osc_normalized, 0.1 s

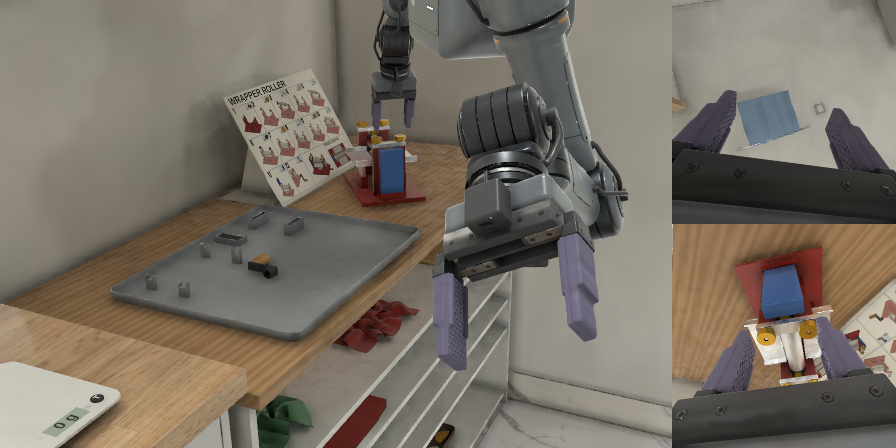R 41 -607 1054, 2 -28 -96, 100 8 0, 65. L 161 702 1208, 19 82 -54, -77 47 44, 94. Base. Camera 331 1212 1499, -8 -93 -35, -99 10 -4

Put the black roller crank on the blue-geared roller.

[0.003, 0.000, 0.004, 0.000, 0.000, 0.000, -0.39, 0.000, 0.000, 0.000, 0.000, 0.000, 0.000, -1.00, 0.000, 0.000, 0.000]
